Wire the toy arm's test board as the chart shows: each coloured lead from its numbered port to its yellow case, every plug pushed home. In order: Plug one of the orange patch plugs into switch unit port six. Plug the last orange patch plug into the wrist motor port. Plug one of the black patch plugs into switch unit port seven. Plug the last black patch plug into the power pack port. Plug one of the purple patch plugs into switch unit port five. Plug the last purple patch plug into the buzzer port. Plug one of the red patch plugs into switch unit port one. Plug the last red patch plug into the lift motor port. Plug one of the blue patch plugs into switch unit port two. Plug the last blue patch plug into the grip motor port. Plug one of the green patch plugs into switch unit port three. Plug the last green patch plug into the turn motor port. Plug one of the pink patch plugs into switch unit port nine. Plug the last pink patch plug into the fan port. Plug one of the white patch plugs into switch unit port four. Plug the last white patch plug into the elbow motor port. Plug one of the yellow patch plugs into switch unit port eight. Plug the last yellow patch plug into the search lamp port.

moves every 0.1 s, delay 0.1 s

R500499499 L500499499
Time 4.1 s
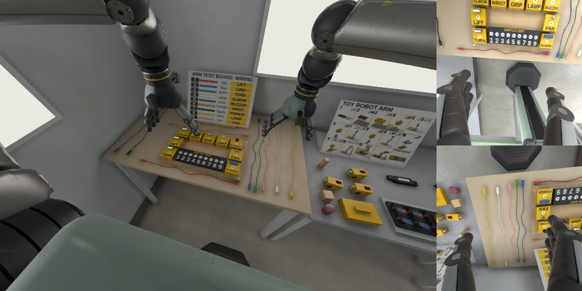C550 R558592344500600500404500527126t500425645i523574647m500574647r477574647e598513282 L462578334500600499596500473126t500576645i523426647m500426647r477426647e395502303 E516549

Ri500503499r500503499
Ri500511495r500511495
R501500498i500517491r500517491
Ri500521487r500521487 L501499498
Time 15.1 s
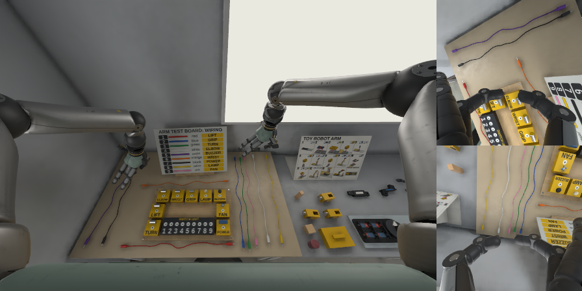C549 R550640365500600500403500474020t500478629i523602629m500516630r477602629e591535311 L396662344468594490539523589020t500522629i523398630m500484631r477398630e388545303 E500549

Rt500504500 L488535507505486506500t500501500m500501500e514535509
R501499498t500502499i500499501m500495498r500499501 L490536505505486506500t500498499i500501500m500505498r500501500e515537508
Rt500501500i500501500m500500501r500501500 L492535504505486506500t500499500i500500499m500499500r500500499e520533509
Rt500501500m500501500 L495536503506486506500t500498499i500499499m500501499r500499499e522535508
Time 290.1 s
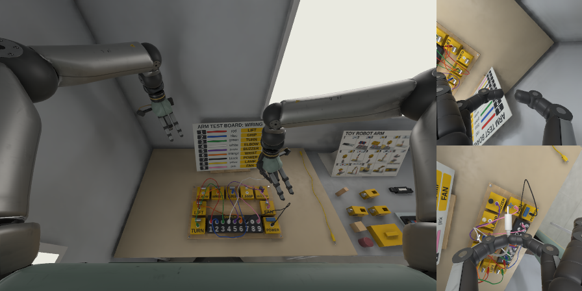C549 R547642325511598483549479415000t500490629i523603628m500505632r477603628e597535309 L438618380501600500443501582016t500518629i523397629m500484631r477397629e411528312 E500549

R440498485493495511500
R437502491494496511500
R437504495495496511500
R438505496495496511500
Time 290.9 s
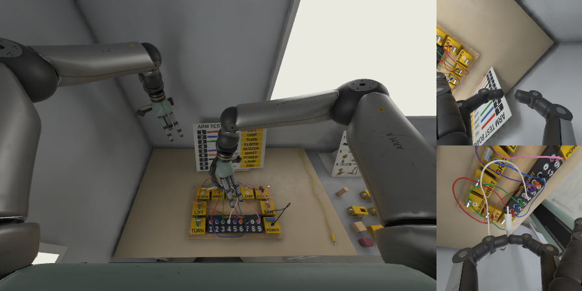C549 R494644317484593466565484426000t500490629i523603628m500505632r477603628e571548319 L438618380501600500443501582016t500518629i523397629m500484631r477397629e411528312 E500549

R448522519497496511500
R454529522497497511500
R467541518498498509500
R479551512499499506500
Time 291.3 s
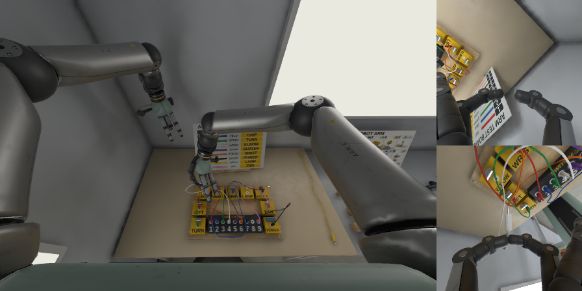C549 R470653324472587459572490431000t500490629i523603628m500505632r477603628e552559320 L438618380501600500443501582016t500518629i523397629m500484631r477397629e411528312 E500549

R492550505500500504500
R501543501501500502500
R509530500
R514517499
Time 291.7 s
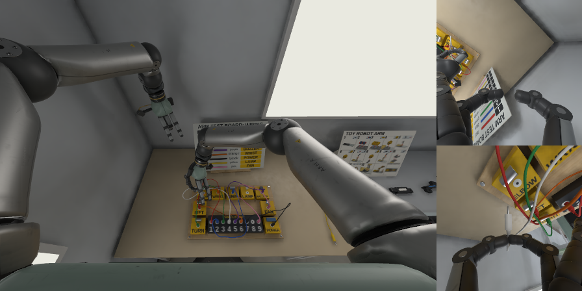C549 R464674327467584457573494432000t500490629i523603628m500505632r477603628e541573317 L438618380501600500443501582016t500518629i523397629m500484631r477397629e411527311 E500549

R519508500
R520504498
R514501499
hold
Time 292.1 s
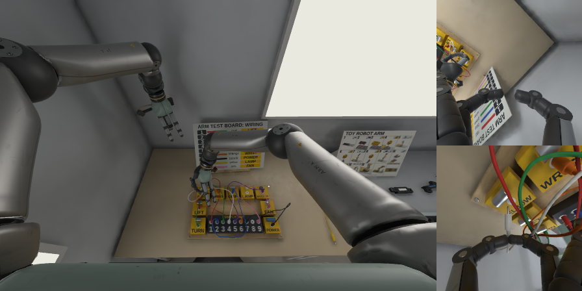C549 R471679327467584457573494432000t500490629i523603628m500505632r477603628e545575317 L438618380501600500443501582016t500518629i523397629m500484631r477397629e411527312 E500549

hold
hold
R501499498
hold
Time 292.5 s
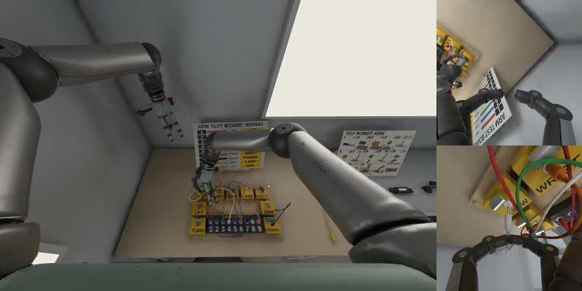C549 R472679327467584458573494432000t500490629i523603628m500505632r477603628e546575317 L438618380501600500443501582016t500518629i523397629m500484631r477397629e411528312 E500549

hold
hold
hold
hold
R503500499500500504500
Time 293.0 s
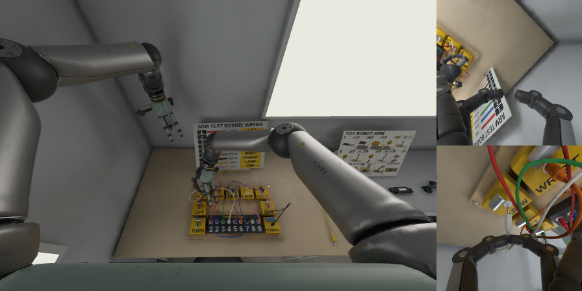C549 R472679327467584458573494432000t500490629i523603628m500505632r477603628e546575317 L438618380501600500443501582016t500518629i523397629m500484631r477397629e411528312 E500549

R505502498499499507500
R503504497499499506500
R498505495
R495505494
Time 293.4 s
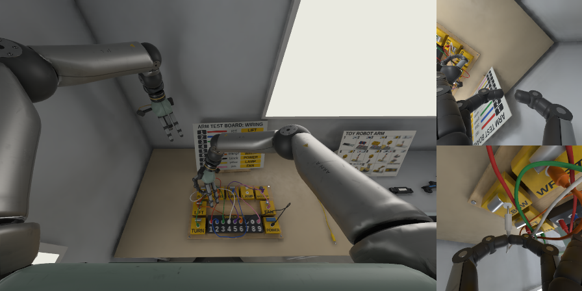C549 R472680327462582456574498433000t500490629i523603628m500505632r477603628e550577317 L438618380501600500443501582016t500518629i523397629m500484631r477397629e411527312 E500549

R495505494
R499503497
R504501501
R507498504500502500500
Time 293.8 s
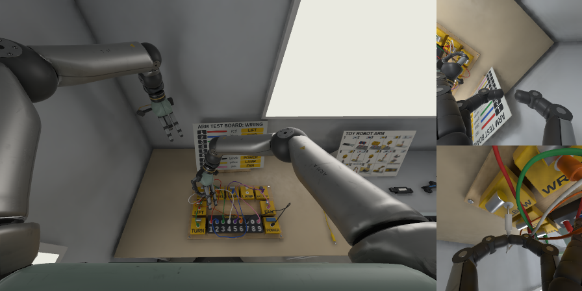C549 R471683325462581456574499433000t500490629i523603628m500505632r477603628e548579316 L438618380501600500443501582016t500518629i523397629m500484631r477397629e411528312 E500549

R509496505500503500500
R510497506500508501500
R509499505500511501500
R507500503499508501500
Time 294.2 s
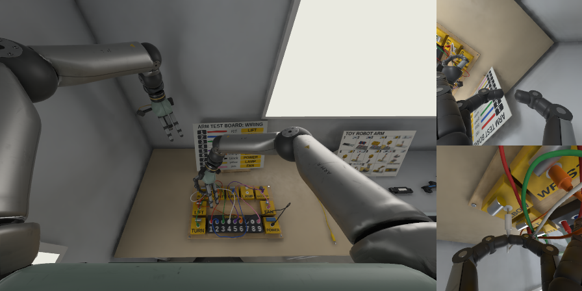C549 R473681328459581458570499428000t500490629i523603628m500505632r477603628e553579317 L438618380501600500443501582016t500518629i523397629m500484631r477397629e411528312 E500549

hold
R501501499500501500500
hold
hold
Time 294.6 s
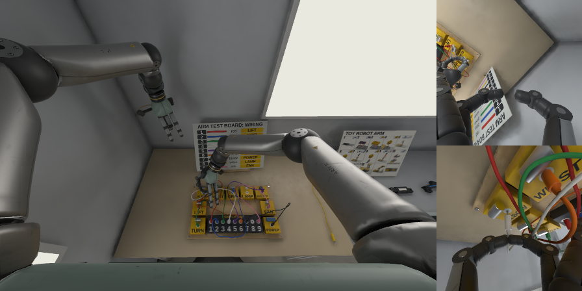C549 R474681329455580461565499424000t500490629i523603628m500505632r477603628e557580317 L438618380501600500443501582016t500518629i523397629m500484631r477397629e411528312 E500549

hold
R505502500499517502500
R508503502499531503500
R510505502499524502500
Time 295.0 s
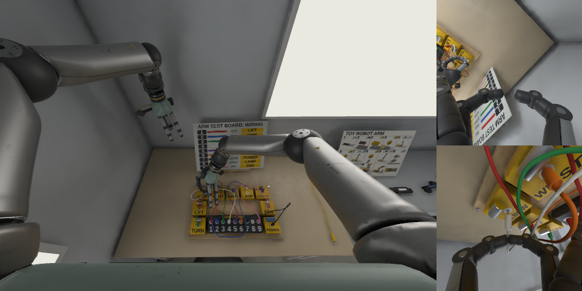C549 R474681329451580465557499418000t500490629i523603628m500505631r477603628e563582316 L438618380501600500443501582016t500518629i523397629m500484631r477397629e411528312 E500549

R507508500499510501500
R501508499
R500510498
R500511497
